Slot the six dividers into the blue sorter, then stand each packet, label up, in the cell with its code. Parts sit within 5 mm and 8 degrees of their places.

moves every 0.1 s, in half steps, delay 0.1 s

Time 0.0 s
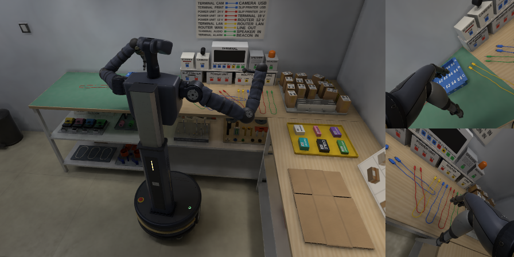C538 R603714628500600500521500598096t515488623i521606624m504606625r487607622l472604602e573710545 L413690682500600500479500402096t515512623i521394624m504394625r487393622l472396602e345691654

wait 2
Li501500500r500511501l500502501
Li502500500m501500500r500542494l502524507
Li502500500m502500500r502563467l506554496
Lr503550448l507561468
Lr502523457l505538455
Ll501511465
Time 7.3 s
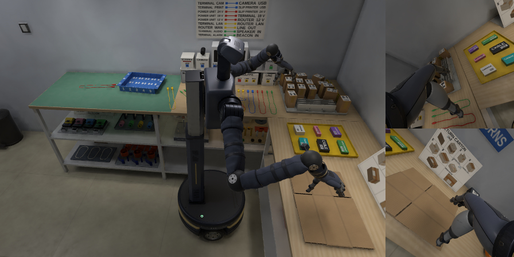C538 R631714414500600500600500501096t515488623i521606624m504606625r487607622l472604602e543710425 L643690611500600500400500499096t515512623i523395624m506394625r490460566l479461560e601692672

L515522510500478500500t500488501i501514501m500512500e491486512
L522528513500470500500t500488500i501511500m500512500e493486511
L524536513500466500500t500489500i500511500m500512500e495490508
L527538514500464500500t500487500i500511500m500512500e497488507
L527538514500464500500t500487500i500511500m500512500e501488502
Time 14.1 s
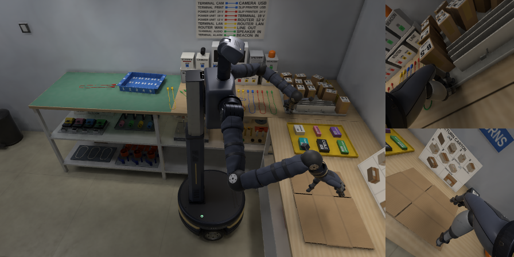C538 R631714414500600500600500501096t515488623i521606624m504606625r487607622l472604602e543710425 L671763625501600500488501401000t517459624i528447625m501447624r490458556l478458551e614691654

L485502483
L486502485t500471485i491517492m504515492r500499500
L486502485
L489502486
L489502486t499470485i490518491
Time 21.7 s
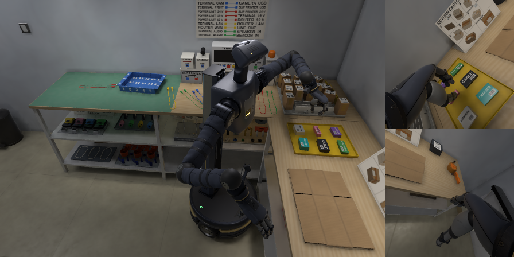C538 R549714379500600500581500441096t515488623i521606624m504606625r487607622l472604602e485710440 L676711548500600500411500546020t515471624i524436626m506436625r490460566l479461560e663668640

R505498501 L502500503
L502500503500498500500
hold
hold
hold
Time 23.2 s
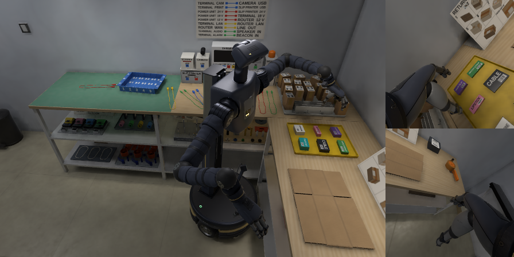C538 R548714379500600500580500441096t515488623i521606624m504606625r487607622l472604602e484710440 L711711569500600500411500546089t515506624i524401626m506401625r490460566l479461560e653675652

L574500579
L569500582
L564500585
L561500589
L556498592
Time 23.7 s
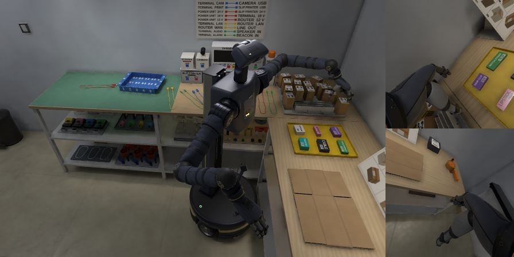C538 R548714379500600500580500441096t515488623i521606624m504606625r487607622l472604602e484710440 L729711591500600500411500546089t515506624i524401626m506401625r490460566l479461560e649677656

L553498594
L547500596
L543500598
L538500601
L534500601
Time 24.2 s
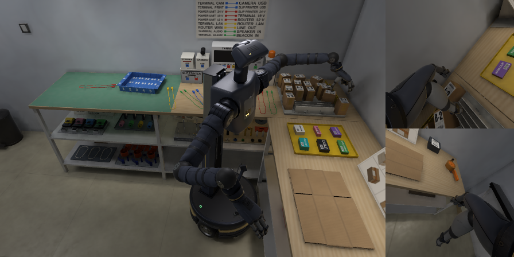C538 R548714379500600500580500441096t515488623i521606624m504606625r487607622l472604602e484710440 L741711617500600500411500546089t515506624i524401626m506401625r490460566l479461560e647677657

L530500603
L526500604
L521500600
L517500593
L512500570
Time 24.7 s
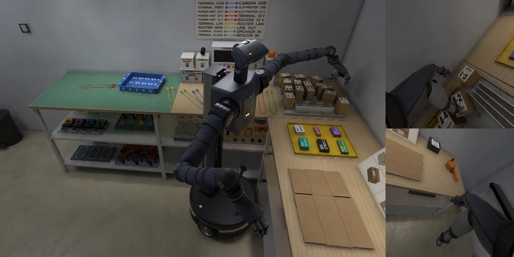C538 R548714379500600500580500441096t515488623i521606624m504606625r487607622l472604602e484710440 L747711644500600500411500546089t515506624i524401626m506401625r490460566l479461560e650677655

L506500545
L504498521
L501498509
hold
L500500500
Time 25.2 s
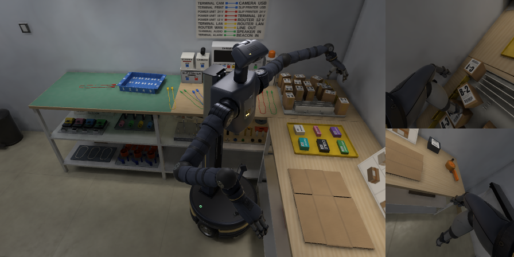C538 R548714379500600500580500441096t515488623i521606624m504606625r487607622l472604602e484710440 L748711650500600500411500546089t515506624i524401626m506401625r490460566l479461560e651676654

hold
hold
L500516500
L498534501
L498560501
L498580501
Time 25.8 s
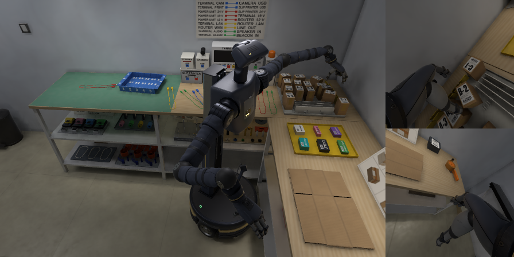C538 R548714379500600500580500441096t515488623i521606624m504606625r487607622l472604602e484710440 L748718650500600500411500546089t515506624i524401626m506401625r490460566l479461560e650677655

L498590501
L498586501
L498570501
L500552500
L499532498
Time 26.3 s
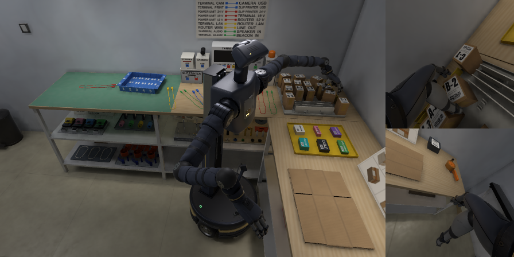C538 R548714379500600500580500441096t515488623i521606624m504606625r487607622l472604602e484710440 L748738650500600500411500546089t515506624i524401626m506401625r490460566l479461560e651679654

L499518498
L500508500
hold
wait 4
L499498498
hold
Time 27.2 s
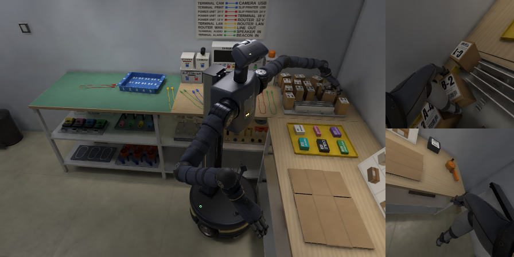C538 R548714379500600500580500441096t515488623i521606624m504606625r487607622l472604602e484710440 L748741650500600500411500546089t515506624i524401626m506401625r490460566l479461560e651679654

hold
hold
Lt500495500i500503499m500505500
hold
Lt500495500i500503500m500505500
Lt500495500i500505500m500505500
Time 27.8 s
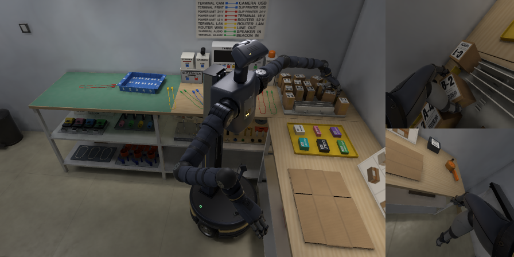C538 R548714379500600500580500441096t515488623i521606624m504606625r487607622l472604602e484710440 L748741650500600500411500546080t516501624i524405625m506406625r490460566l479461560e651679654

Lt499495500i500506500m500505500
Lt499500500m501500500
Lt500493501i500501501m500502500
Lt501483501i500505501m500507500r500500497l500499498
Lt502473499i499510501m500512499l501500497
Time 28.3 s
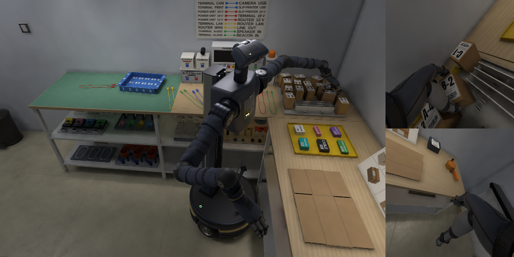C538 R548714379500600500580500441096t515488623i521606624m504606625r487607622l472604602e484710440 L748741650500600500411500546076t515498625i524408626m506408625r490460566l479461559e651679654

L500498500t502474499i499512501m500513499r500500497l501499497
L500492500i499513500r500500497l501499497
L500482500m499514498r500500497
L500462500r500500497l500500498
L500440500t501475498r500500497l500500498
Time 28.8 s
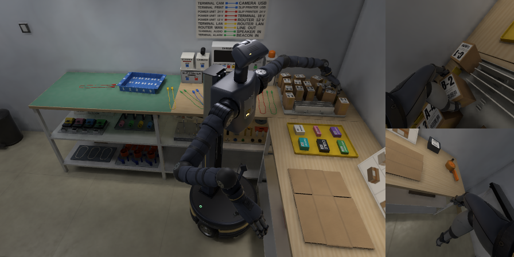C538 R548714379500600500580500441096t515488623i521606624m504606625r487607622l472604602e484710440 L748737650500600500411500546073t516497625i524409626m506409625r490460561l479460555e650679655

L500420500
L500406500t500475498m500512499r500499497l500499498
L497404490500498500500
L493412474500494500500
L486428450500490500500r500499499l500499499
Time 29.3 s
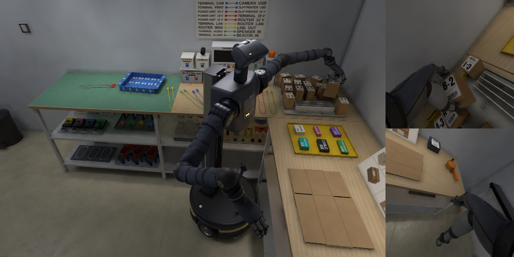C538 R548714379500600500580500441096t515488623i521606624m504606625r487607622l472604602e484710440 L747714648501600500410500544073t516497625i523409626m506409625r490459557l479459552e649677656

L479448426501486502500
L472466407501484502500
L470480397500482500500r499499499
L471492394498480501500
L469504392498480501500
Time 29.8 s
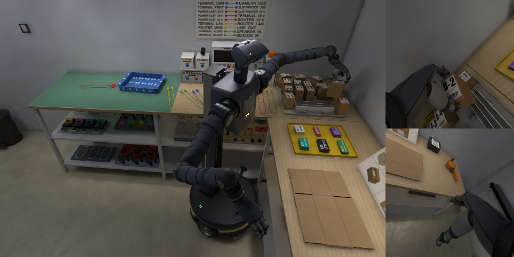C538 R548714379500600500580500441096t515488623i521606624m504606625r487607622l472604602e484710440 L740705624500600501405500530073t515497625i523409626m506409625r490458556l478458551e645677658

L473520397498482501500
L473538406498484501500
L477554420498484501500
L481570434498486501500
L485568448500490500500
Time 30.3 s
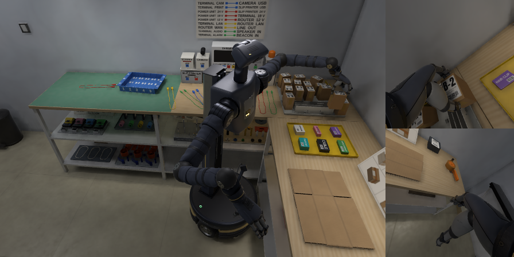C538 R548714379500600500580500441096t515488623i521606624m504606625r487607622l472604602e484710440 L734717601500600500401500515073t515497625i523409626m506409625r490458556l478458551e648677656

L490552464500494500500
L493528481
L496510493
hold
hold
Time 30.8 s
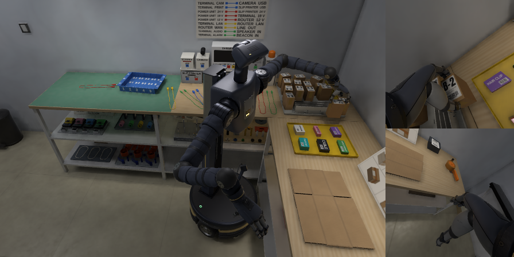C538 R548714379500600500580500441096t515488623i521606624m504606625r487607622l472604602e484710440 L732724596500600500401500513073t515497625i523409626m506409625r490458556l478458551e650677655

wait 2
L500510500
L500520500498500501500
L502534499
L502544499
L500548500
